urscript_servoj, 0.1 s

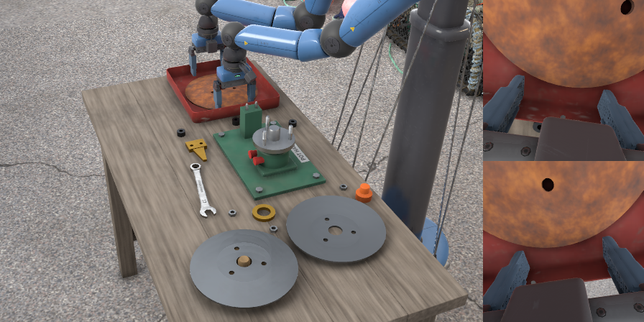R joints 36 7 90 0 -98 -126, 407 -455 27, 0 0 -100, 100 -1 0, 94. L joints -53 33 52 0 -85 -38, 408 -214 26, 0 0 -100, -100 1 0, 94. Torso joints 715. Base. Camera 1001 1312 994, -30 -75 -58, -93 37 1
servoj([0.6327, 0.1303, 1.5776, 0.0004, -1.7022, -2.1983]) # right
rq_move(0) # right
servoj([-0.9172, 0.5734, 0.9094, 0.0023, -1.4855, -0.6591]) # left
rq_move(0) # left
set_torso([0.715])
set_base([0.000, 0.000, 0.0000])

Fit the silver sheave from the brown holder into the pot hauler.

servoj([0.6282, 0.1324, 1.6481, 0.0005, -1.7741, -2.1938]) # right
servoj([-0.9145, 0.5557, 1.0179, 0.0028, -1.5764, -0.6615]) # left
